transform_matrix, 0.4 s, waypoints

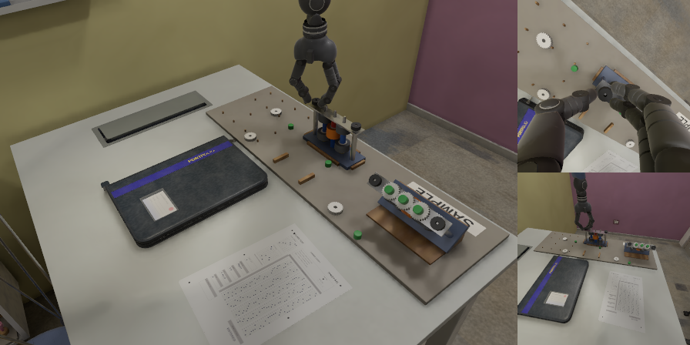R 729 -686 149, 0 -3 -100, -11 -99 3, 22, tips 0 -23 177, 15 22 178, -15 22 178. Base. Camera -230 -836 705, 72 25 -65, 27 -96 -7
matrix: 0.994 -0.109 -0.004 0.729 -0.109 -0.994 -0.033 -0.686 0.000 0.033 -0.999 0.149; gripper: 0.022; thumb: 0.000 -0.023 0.177; index: 0.015 0.022 0.178; middle: -0.015 0.022 0.178
base: 0.000 0.000 0.000

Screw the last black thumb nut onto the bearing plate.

matrix: 0.994 -0.111 -0.004 0.729 -0.111 -0.993 -0.032 -0.687 0.000 0.033 -0.999 0.149; gripper: 0.001; thumb: 0.000 -0.010 0.174; index: 0.015 0.012 0.176; middle: -0.015 0.013 0.176
